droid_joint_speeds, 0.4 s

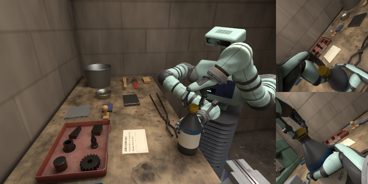R joints 109 27 -94 92 51 -117 -123, 663 26 95, 90 43 -8, 43 -90 1, 71, tips 20 0 105, 22 85 103, 7 83 106. L joints 103 18 -8 54 93 -124 29, 651 16 197, 0 -1 -100, -60 80 -1, 25, tips 5 -21 104, 16 -57 105, 7 -60 105. Torso joints 147. Camera 1140 152 455, -72 -57 -40, -62 78 -1

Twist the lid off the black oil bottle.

[0.00, -0.01, 0.01, 0.00, 0.02, -0.02, 0.01, 0.30, 0.000, 0.000, 0.000, 0.000, 0.000, 0.000, 0.000, 0.000, 0.000, -0.10, 0.03, -0.17, 0.35, -0.25, 0.00, 0.75, 0.90, 0.004, -0.002, 0.000, 0.000, 0.000, 0.000, 0.000, 0.000, 0.000, 0.000]
